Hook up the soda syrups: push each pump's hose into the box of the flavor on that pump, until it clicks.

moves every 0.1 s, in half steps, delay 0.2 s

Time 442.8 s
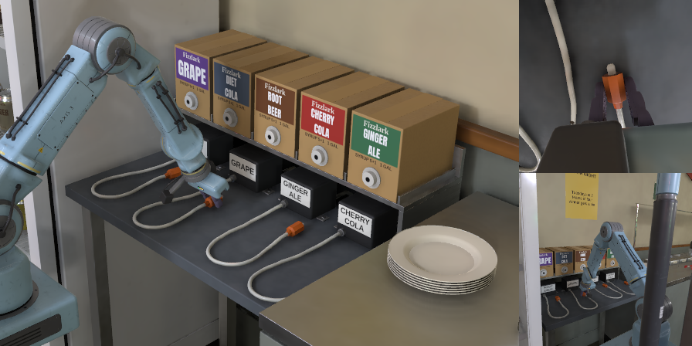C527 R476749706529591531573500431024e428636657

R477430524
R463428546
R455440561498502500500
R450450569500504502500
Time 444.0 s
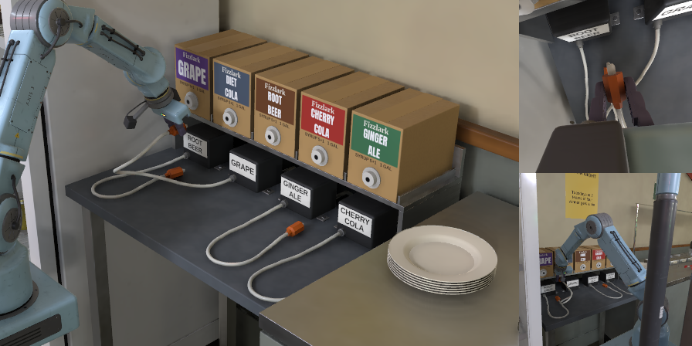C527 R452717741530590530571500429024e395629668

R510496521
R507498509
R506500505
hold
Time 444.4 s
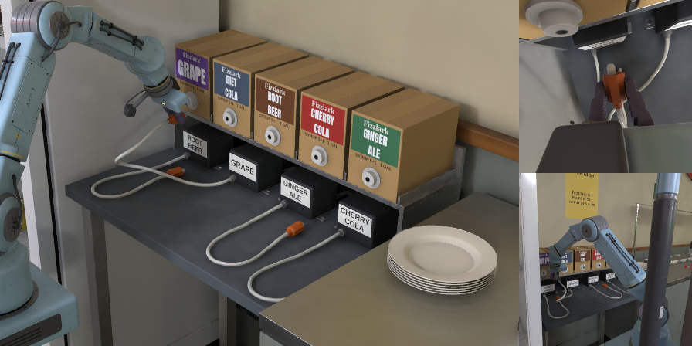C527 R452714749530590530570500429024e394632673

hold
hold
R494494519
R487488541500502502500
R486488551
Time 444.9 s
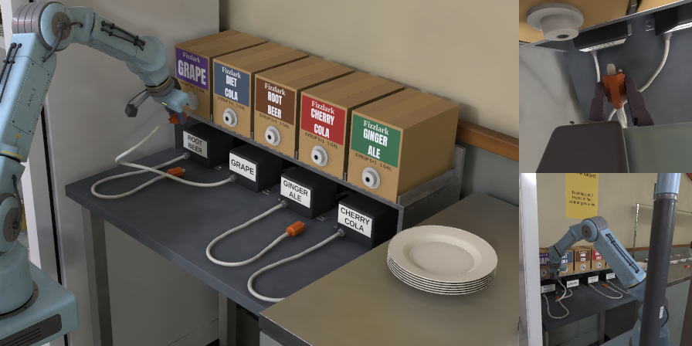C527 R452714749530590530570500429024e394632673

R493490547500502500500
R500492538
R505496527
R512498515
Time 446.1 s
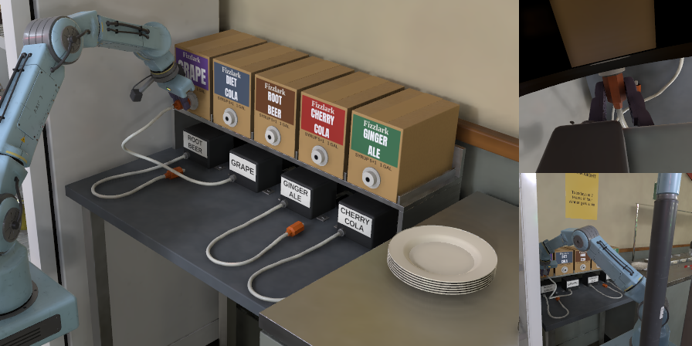C527 R453711765530591529569500428024e397643683

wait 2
R506500505
R502500500
R500500498
R498500496
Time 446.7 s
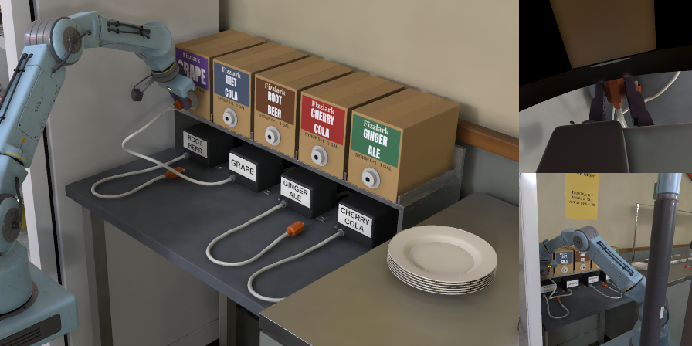C527 R453711765530591529569500428024e397643683

hold
hold
R500498500500500500500
hold
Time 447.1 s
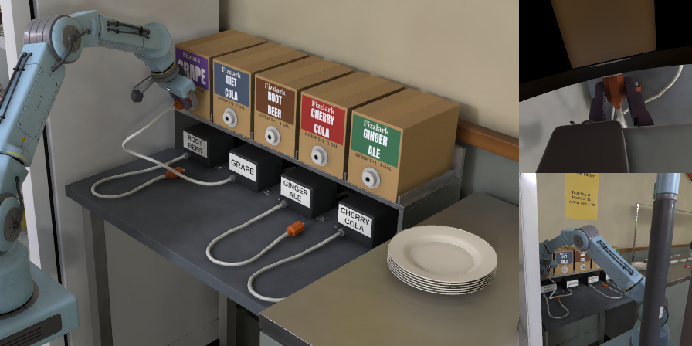C527 R453711765530590530570500428024e396642682

hold
hold
R498500498500500500514
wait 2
R502500500
hold
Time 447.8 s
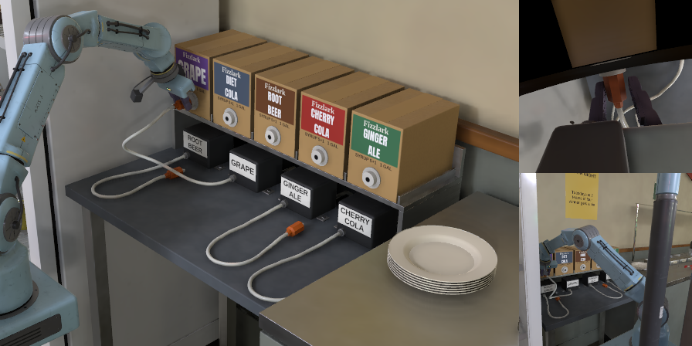C527 R453711765530590530570500428036e396642682

R498492500
R492482497498502500500
R485462490
R482448484
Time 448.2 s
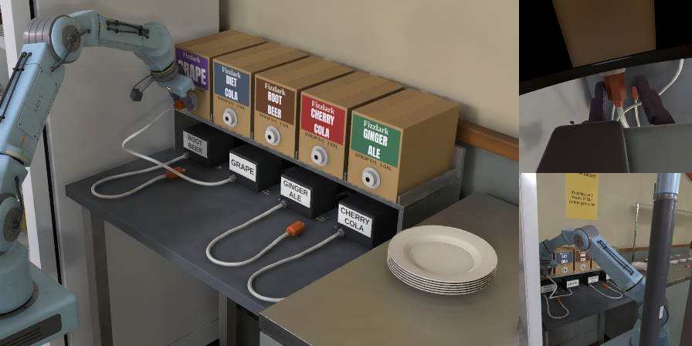C527 R453710765530591530570500428038e396642682

R476458463500502500500
R466482442500504500500
R464508428500506500500
R469528420500506500500
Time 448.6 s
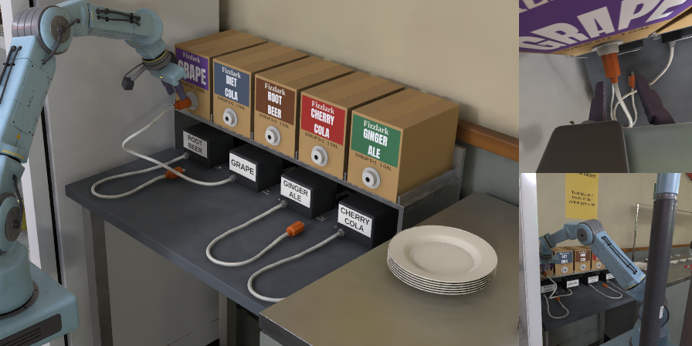C527 R448702759531591529568500427038e392636677

R471542418500506500500
R471544418498508500500
R472548421498508500500
R476556429500506500500
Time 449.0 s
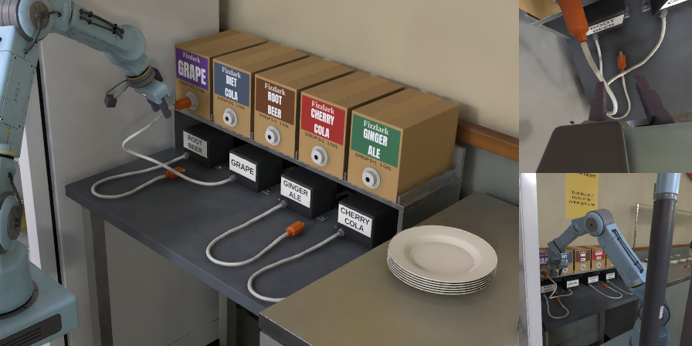C527 R441708741532590528565500424039e385625667

R484568448500506500500
R492576477500506500500
R502566498
R510544505
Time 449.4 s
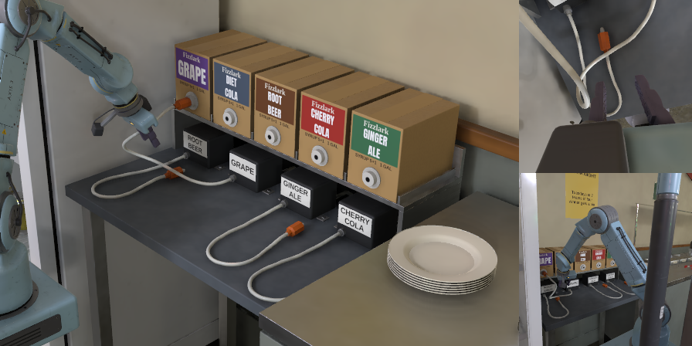C527 R436721728534590526561500421039e381622663

R507522507
R504510504
R502502502
hold
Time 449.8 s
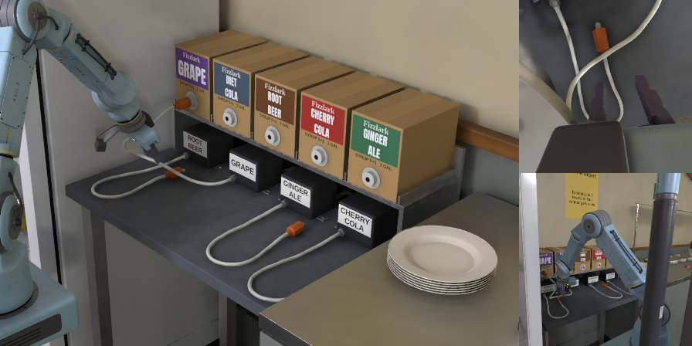C527 R438730729534590526560500420038e383627669

R500502500
hold
R500500500
hold
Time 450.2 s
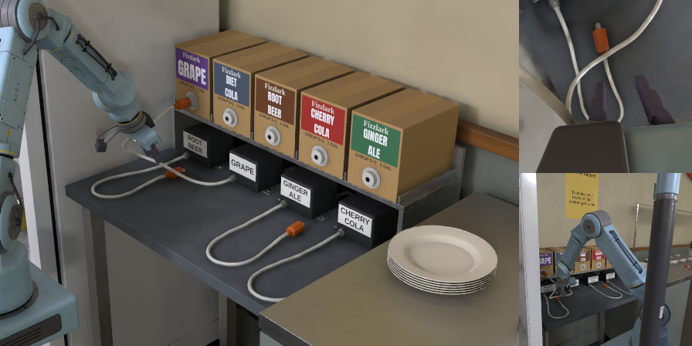C527 R438730729534590526560500420038e384627669

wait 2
R504522502
R508544505
R508554505498498502500
R504554504
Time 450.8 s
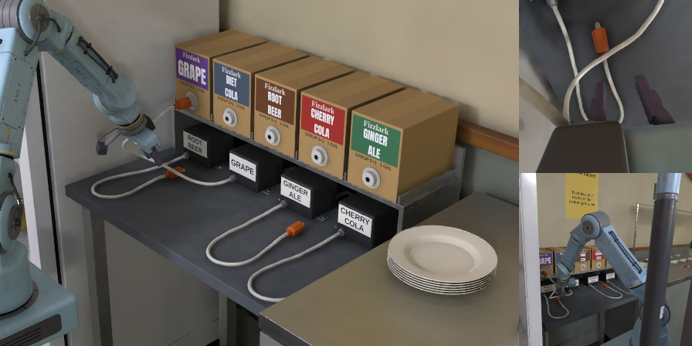C527 R438733729534590526560500420039e384628670

R492548515500498500500
R487538527
R502528534
R526518535
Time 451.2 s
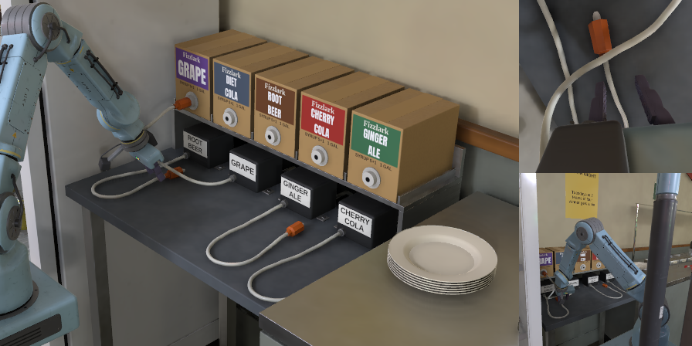C527 R438744732533591526561500421038e387634677

R540510535
R544504535
R539504526
R531504515
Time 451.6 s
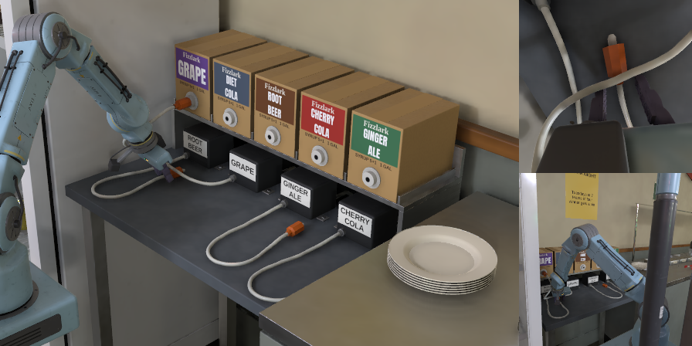C527 R444748739533591526561500421038e391641682

R517504506
hold
R502500500
hold
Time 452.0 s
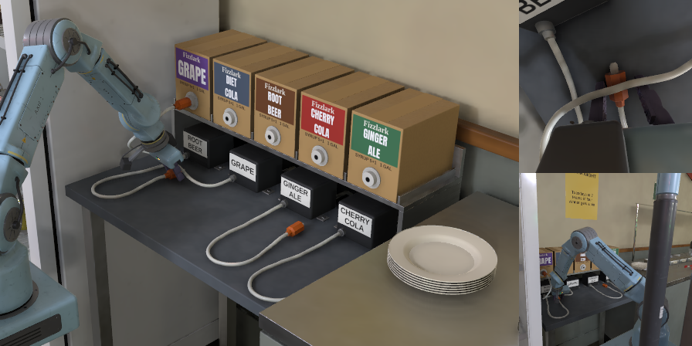C527 R449749742533591526561500421038e396644684

R502500500500500500462
hold
hold
hold
hold
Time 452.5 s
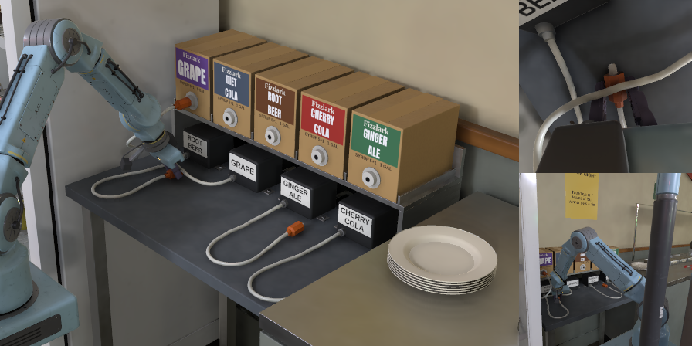C527 R450749742534591526561500421025e396645684

hold
R496500496
R479500476
R459498453
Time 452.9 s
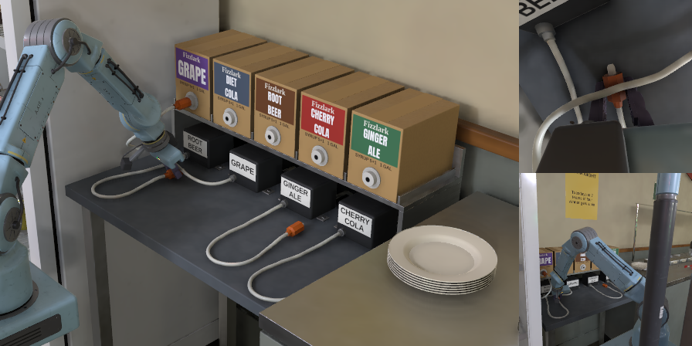C527 R450749742533591526561500421024e396645684

R444496438
R445492430500498500500
R478470429
R518446432500498500500
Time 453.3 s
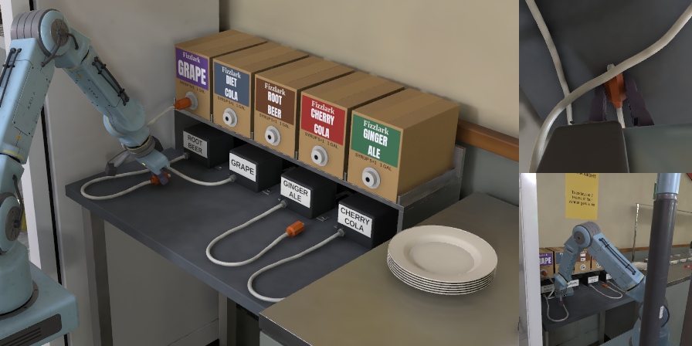C527 R440748731533591526562500421024e391639680

R547436437500496500500
R562440444500494500500
R575446456500494500500
R584450465498494500500
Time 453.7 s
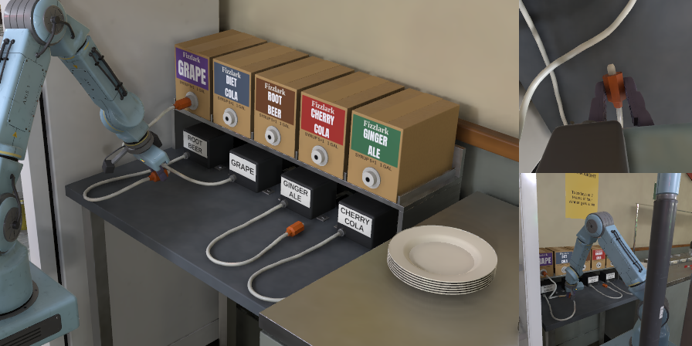C527 R445737717533590527563500423024e392627668

R589454474498492500500
R595456480500492500500
R595458482502494500500
R595460482500494500500
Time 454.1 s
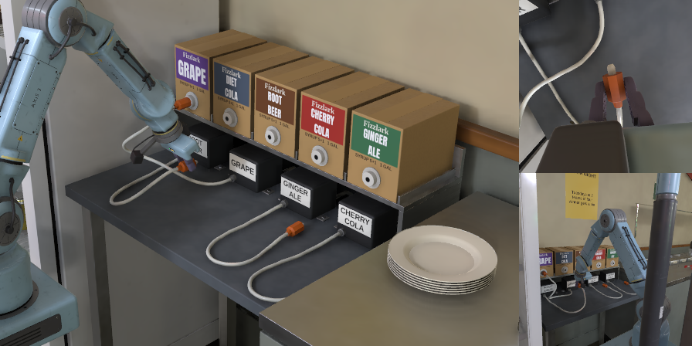C527 R463726710532591528567500426024e405622655

R592462486
R585466493500498500500
R564478503
R543490511
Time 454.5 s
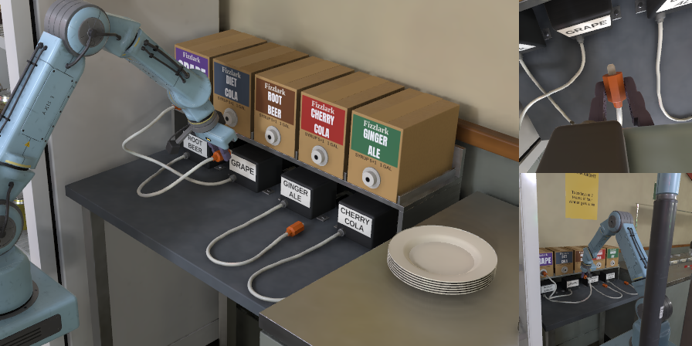C527 R484718707530591529570500428024e417624647

R523496513
R511498507
R504500502
hold
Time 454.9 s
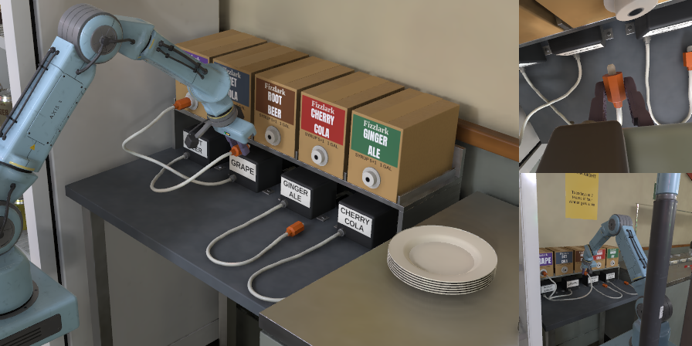C527 R492716709530591530570500428024e423627647

hold
R500500500500498500500
hold
hold
R514490498
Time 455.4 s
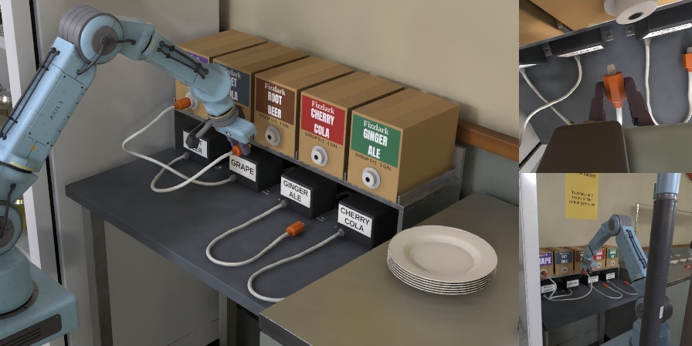C527 R492716709530590530570500429024e424627647

R531480495500502502500
R541478496
R538480502498502500500
R530484505
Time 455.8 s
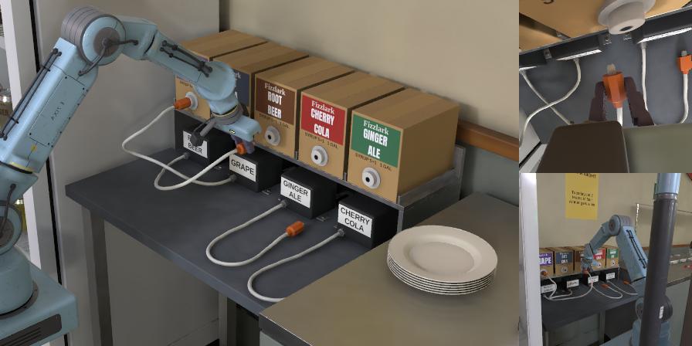C527 R496714708530591530570500428024e425628647

R521492510
R517498510
R515500512
R513498511
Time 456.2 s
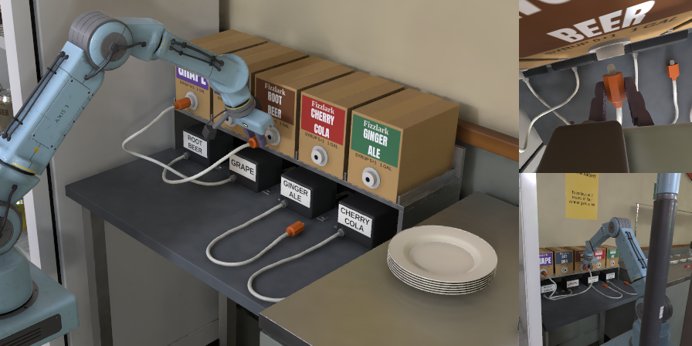C527 R502711710530591529569500428024e429631648

R513498513
R513498513
R513500513502498498500
R513500513
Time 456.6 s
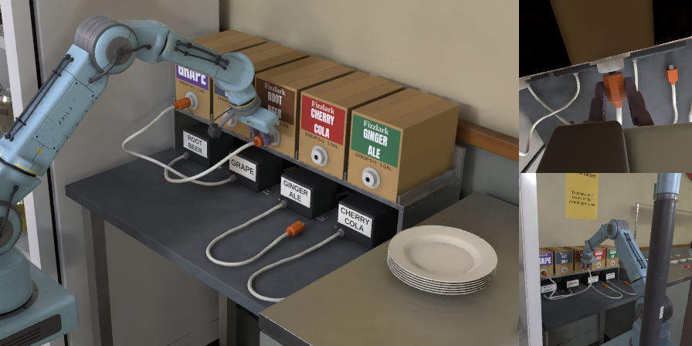C527 R505711712530591528569500427024e430633650

R511498511
hold
hold
R504500504
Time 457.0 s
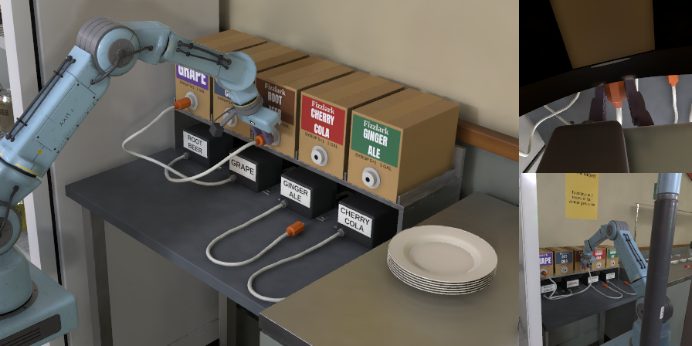C527 R506711712530591528569500427024e431634650

R500500500
R498500498
R496498498
hold
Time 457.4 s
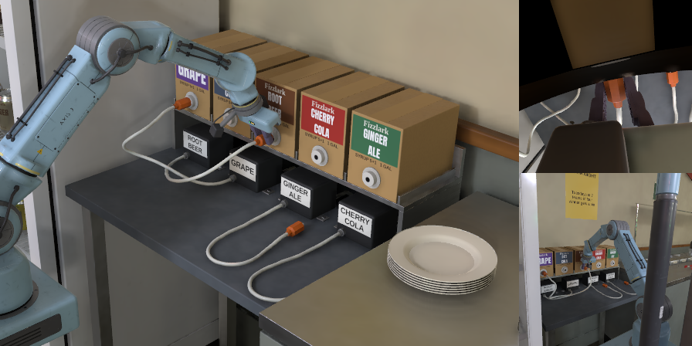C527 R506711712530591529569500428024e431634650

hold
R500498500
hold
hold
hold
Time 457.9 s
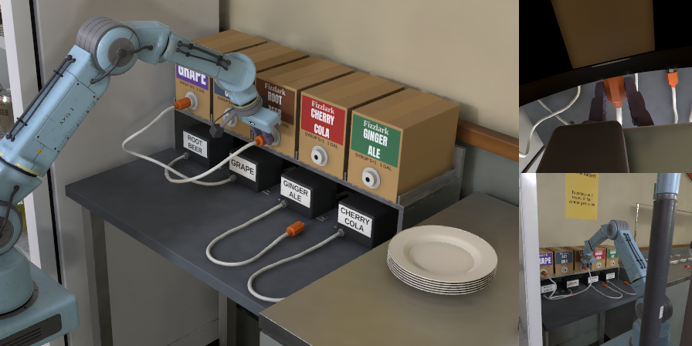C527 R506711712530591529569500428024e431634650

R498500498500500500520
hold
hold
hold
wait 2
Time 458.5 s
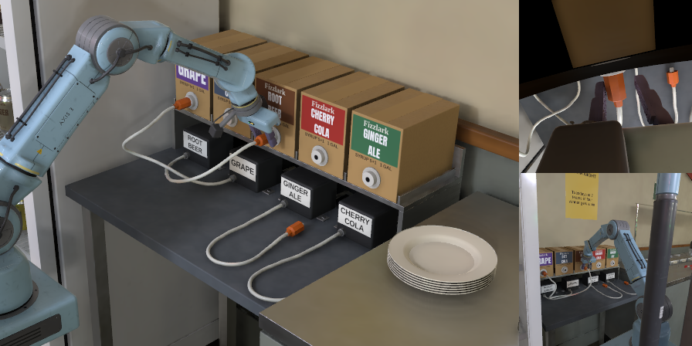C527 R505711712530591529569500428044e431633650

R500496500
R494486499
R489470495
R483452488
R487452474
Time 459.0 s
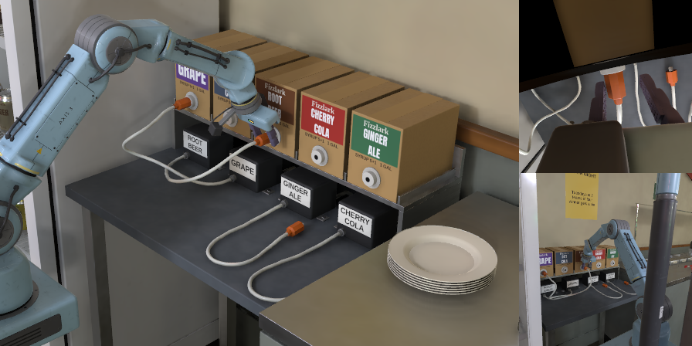C527 R505709712530591529569500428044e430633649

R500472448498502498500
R518498424496502498500
R537522416494500495500
R550538415494500495500
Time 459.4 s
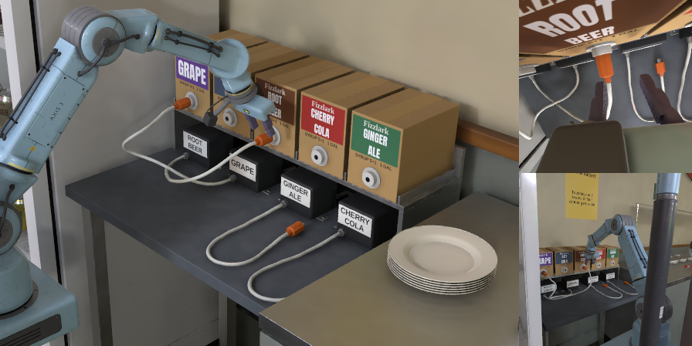C527 R503701704532591528568499427044e426627644

R551544417496502496500
R554546413496502496500
R554544415494502495500
R554544415
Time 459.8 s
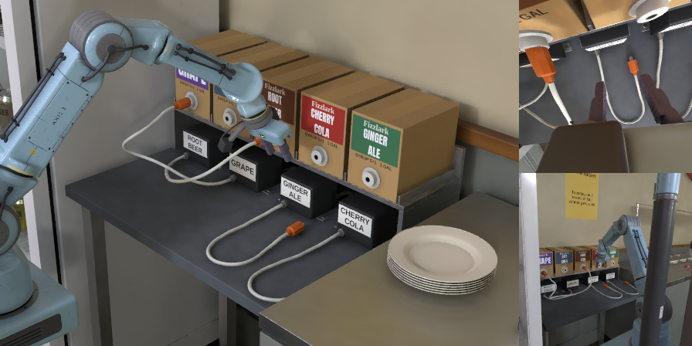C527 R514709685535590525568494427044e431627637

R554544413496502496500
R554542415494502495500
R554544415494500495500
R554544413496500496500
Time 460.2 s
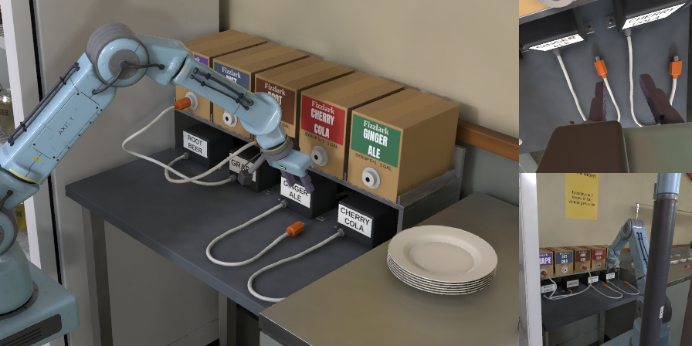C527 R525719666538590521567489426044e439631629

R554544413496502496500
R553542417496502496500
R551542419496502496500
R544536426
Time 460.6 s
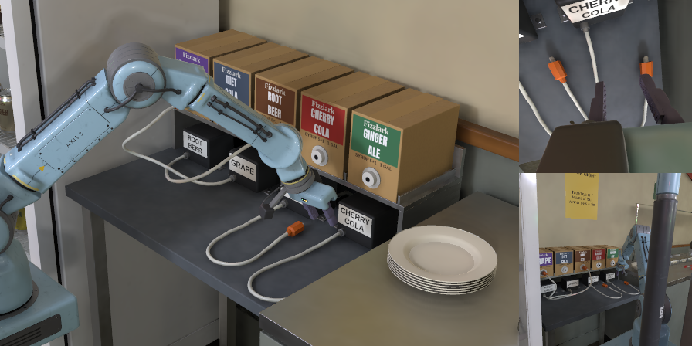C527 R537728647540590518566485427044e449638620

R532528447
R520518466
R510508483
hold
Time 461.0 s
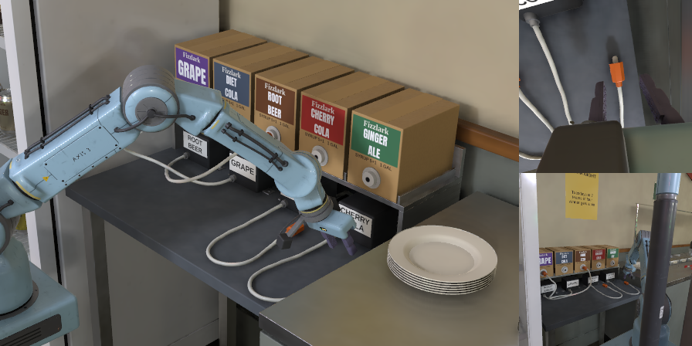C527 R546736633542589517566483426044e456645611

R502500500
R500500500
hold
hold
hold
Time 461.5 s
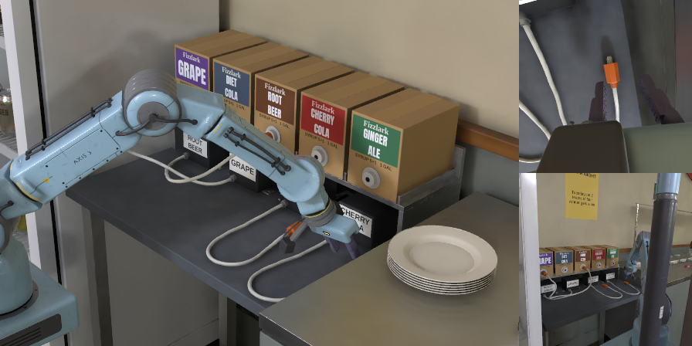C527 R546737632542589517566483426044e457647610

R506516505
R509534509
R511548509500502500500
R508548505
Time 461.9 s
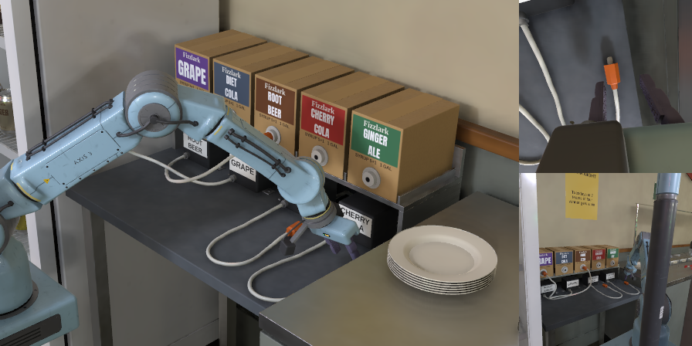C527 R547739632542589517566483426044e458647610

R506540499
R507528495
R502514496
hold
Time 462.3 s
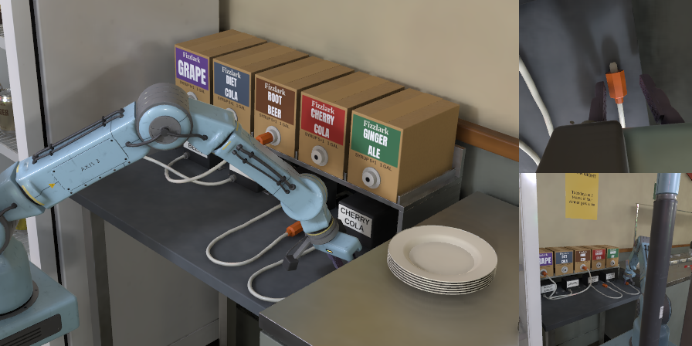C527 R549748633542589516565483426044e462654611

R500498500
hold
hold
hold
R500500500500500500460
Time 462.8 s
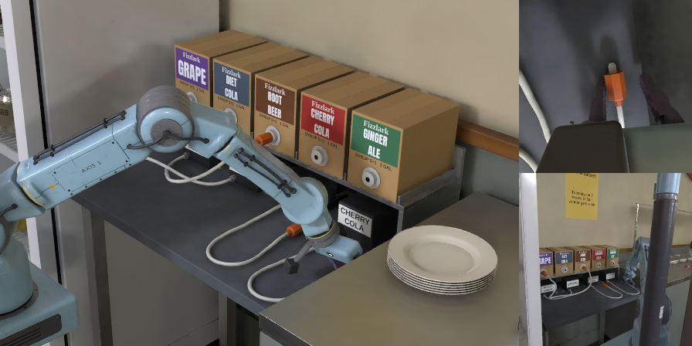C527 R549749633542589516565483426044e463655611

R500500500500500500460
R500500500500500500460
R500500500500500500465
hold
hold
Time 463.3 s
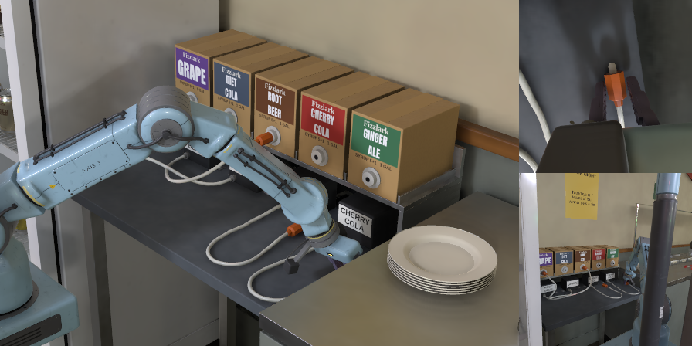C527 R549749633542589516565483426025e463655611

R498484502
R494454503
R484430516502498502500
R469424541505496507500
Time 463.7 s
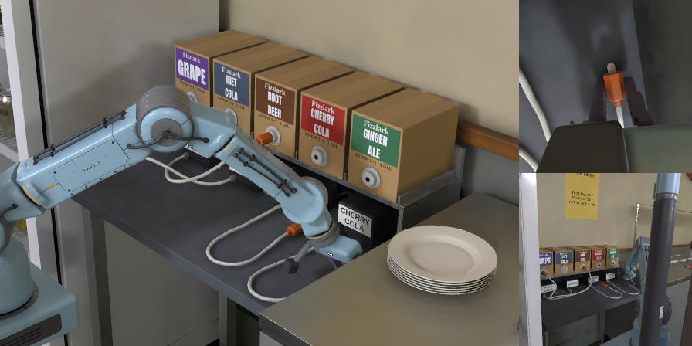C527 R549748633542589516565483426024e462654611

R457430562509496509500
R450436575509496509500
R449444579509496509500
R449446579509494509500
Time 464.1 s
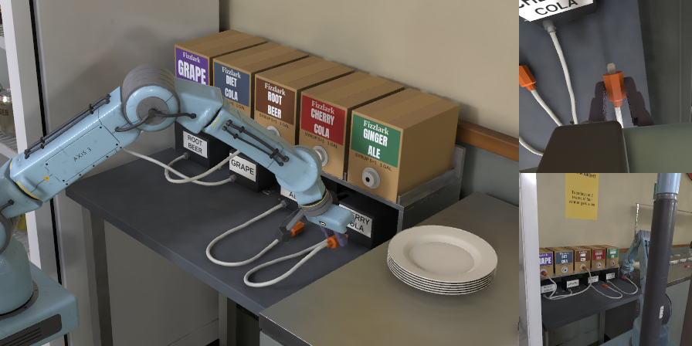C527 R543732641539590521567488426024e455644613

R451446579507494509500
R457448578507496507500
R473460567
R495476550502500502500
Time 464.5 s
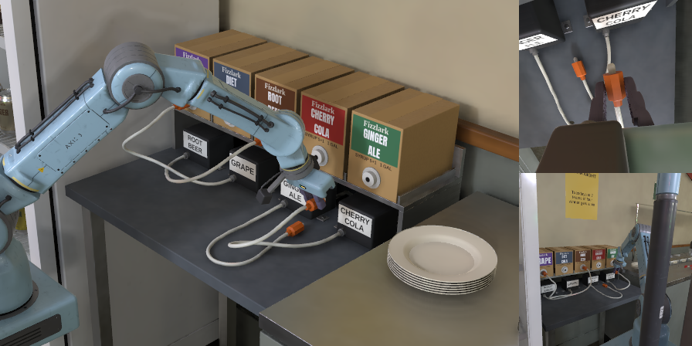C527 R532720658532591528570497428024e447636618

R506490533
R508498515
R506498505
R504500502
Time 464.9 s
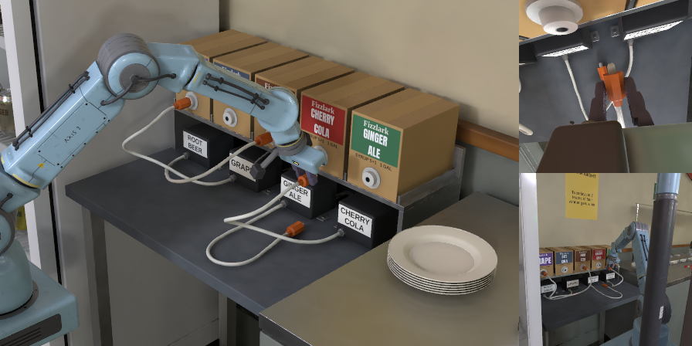C527 R529714670530591530570500429024e445635624

hold
hold
hold
R494494519
